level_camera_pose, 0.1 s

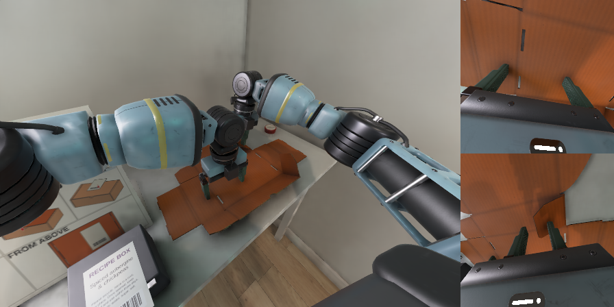R 30 343 464, -11 99 -7, 82 13 56, 40. L -16 376 292, -1 100 1, 84 0 54, 110. Base. Head -19 40. Camera 391, 0 65 76, 100 0 0
R507586366489599493582513556040 L496594323499600501584500554110 B500500500 E500500

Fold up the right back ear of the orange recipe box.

R507592366489599492582514556039 L497598323500600501585500553110
